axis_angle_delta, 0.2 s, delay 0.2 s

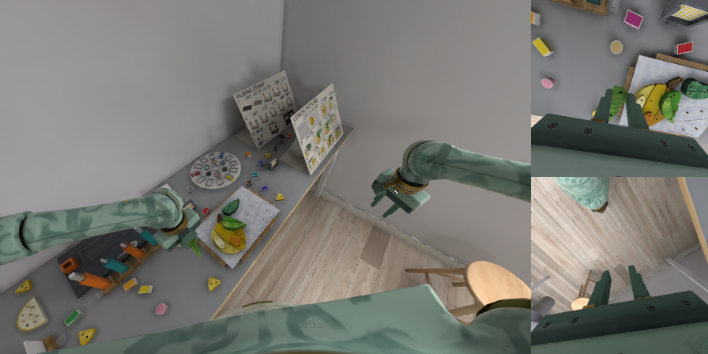R 334 -398 192, 0 -1 -100, 93 36 -1, 32. L 351 198 102, 0 0 -100, 70 -72 0, 25. Base. Head -8 50. Camera 113 -11 668, 64 -9 -77, -14 -99 0

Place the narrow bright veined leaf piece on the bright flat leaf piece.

right position: 0.0 0.0 0.0; rotation: 0.99 -0.16 -0.03 0.1
left position: 6.9 -7.8 -0.7; rotation: 0.00 0.00 1.00 23.7; gripper: 1.2
